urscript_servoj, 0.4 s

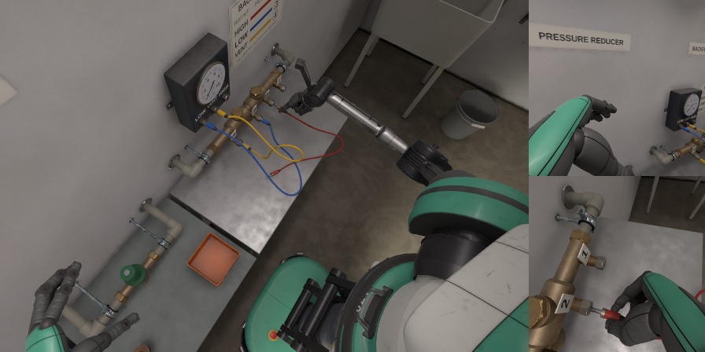R joints 11 46 -2 84 34 -70 107, 518 -486 134, 53 40 -75, -3 -87 -49, 2, tips 15 35 125, 16 59 126, 6 45 64, -10 43 57, -22 41 52. L joints 15 54 13 121 89 -59 26, 458 223 488, 21 -73 -65, -91 9 -40, 96, tips 15 12 123, 21 -106 124, 4 -106 125, -13 -107 122, -28 -104 102. Torso joints 407. Base. Camera 273 119 990, 17 -37 -91, -83 -55 7
servoj([0.1904, 0.7984, -0.0292, 1.4635, 0.6011, -1.2281, 1.8762]) # right
rq_move(249) # right
set_thumb([0.015, 0.035, 0.125]) # right
set_index([0.016, 0.059, 0.126]) # right
set_middle([0.006, 0.045, 0.064]) # right
set_ring([-0.010, 0.043, 0.057]) # right
set_little([-0.022, 0.041, 0.052]) # right
servoj([0.2541, 0.9368, 0.2343, 2.1121, 1.5578, -1.0373, 0.4536]) # left
rq_move(0) # left
set_thumb([0.015, 0.012, 0.123]) # left
set_index([0.021, -0.106, 0.124]) # left
set_middle([0.004, -0.106, 0.125]) # left
set_ring([-0.013, -0.107, 0.122]) # left
set_little([-0.028, -0.104, 0.102]) # left
set_torso([0.407])
set_base([0.000, 0.000, 0.0000])

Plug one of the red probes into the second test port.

servoj([0.1506, 0.7794, -0.0114, 1.4847, 0.5684, -1.1754, 1.9216]) # right
rq_move(255) # right
set_thumb([0.016, 0.038, 0.124]) # right
set_index([0.016, 0.055, 0.125]) # right
set_middle([0.007, 0.044, 0.069]) # right
set_ring([-0.010, 0.041, 0.061]) # right
set_little([-0.021, 0.040, 0.055]) # right
servoj([0.2561, 0.9369, 0.2319, 2.1102, 1.5575, -1.0368, 0.4530]) # left
set_base([0.000, 0.000, 0.0004])
